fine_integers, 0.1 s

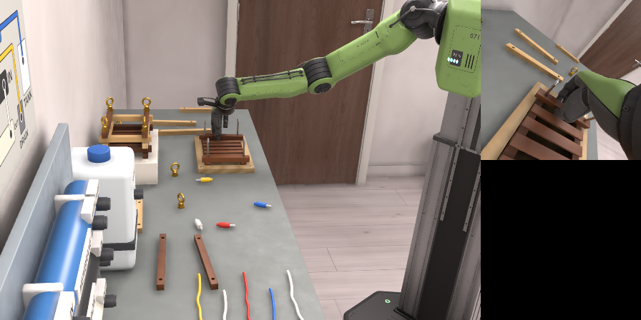R 408 -641 40, 0 -2 -100, -56 -83 2, 14, tips 14 36 124, 22 65 127, 5 65 127, -10 40 66. Base. Camera 1527 673 784, -62 -66 -43, -74 67 5
40789,-64072,3956,29851,-9164,37,1383,1434,3612,12388,2204,6505,12671,465,6485,12742,-1006,4034,6631,0,0,0

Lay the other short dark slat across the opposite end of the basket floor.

40815,-64075,5419,29731,-9126,-12,2612,1430,2644,12391,2146,7061,12573,465,7041,12643,-1007,4034,6640,2,0,3
